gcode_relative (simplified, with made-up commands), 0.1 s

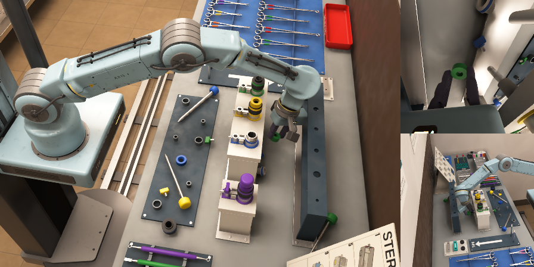R 669 110 49, -24 -16 -96, -85 -44 29, 28. Base. Camera 597 -623 917, -12 62 -77, 98 19 0

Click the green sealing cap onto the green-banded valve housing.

G91 G1 X-3.5 Y-7.2 Z11.1 A-2.0 B3.7 C7.2 S1.5
